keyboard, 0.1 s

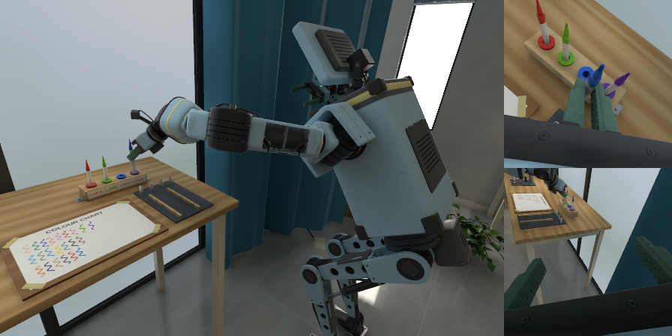R 223 172 1236, -91 24 -33, -40 -36 84, 110. L -386 350 863, -71 69 14, 19 0 98, 9. Base. Camera 472, 2 40 92, 100 -6 0

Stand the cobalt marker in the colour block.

L> a8 f1 w1 x9
